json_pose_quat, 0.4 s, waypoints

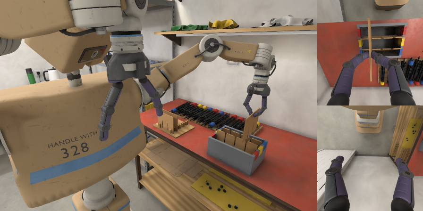R 282 34 1269, 0 0 -100, 0 100 0, 126, tips 0 -74 146, 0 74 147. L 317 662 1078, 2 -10 -99, -100 -1 -2, 0, tips 0 8 145, 0 -6 146. Base. Camera 577 -154 1447, -69 61 -39, 67 74 -4
{"right": {"position": [0.282, 0.034, 1.269], "rotation": [0.002, 0.000, -1.000, 0.001], "gripper": 0.126, "thumb": [0.000, -0.074, 0.146], "index": [0.000, 0.074, 0.147]}, "left": {"position": [0.317, 0.662, 1.078], "rotation": [0.030, 0.708, -0.705, 0.042], "gripper": 0.000, "thumb": [0.000, 0.008, 0.145], "index": [0.000, -0.006, 0.146]}, "base": [0.000, 0.000, 0.000]}

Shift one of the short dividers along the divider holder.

{"left": {"position": [0.317, 0.659, 1.045], "rotation": [0.019, 0.708, -0.705, 0.036], "thumb": [0.000, -0.009, 0.136], "index": [0.000, 0.020, 0.130]}, "base": [0.000, 0.000, -0.001]}
